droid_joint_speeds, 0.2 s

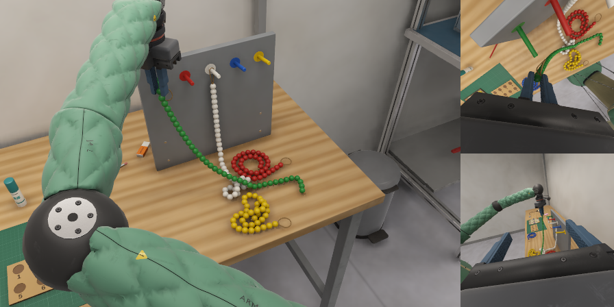R joints 38 53 19 117 -65 75 -15, 603 -442 529, 48 87 -7, 88 -48 3, 110. L joints 106 24 -91 75 -76 98 -16, 901 61 337, -1 -1 -100, -93 -37 1, 14. Torso joints 594. Camera 236 500 859, 52 -51 -68, -72 -69 -3

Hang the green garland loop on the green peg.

[0.00, 0.00, 0.00, 0.00, 0.00, 0.00, 0.00, 0.00, -0.01, -0.02, 0.04, -0.06, -0.05, 0.03, -0.57, 1.00, 0.000]
